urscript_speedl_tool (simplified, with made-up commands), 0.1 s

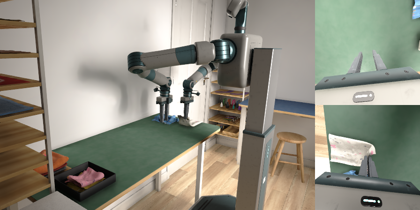R 232 543 1835, -3 100 -5, -59 -6 -81, 3. L 55 493 1599, 0 100 0, 60 0 80, 40. Base. Camera 1396, 1 24 97, 100 -2 0

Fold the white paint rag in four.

right: speedl(in_tool([0.003, -0.084, -0.047, -0.20, 0.02, 0.00]), a=5)
right: rq_move(244)
left: speedl(in_tool([0.000, 0.000, 0.000, 0.00, 0.00, 0.00]), a=5)
left: rq_move(176)
set_base([0.000, 0.000, 0.00])
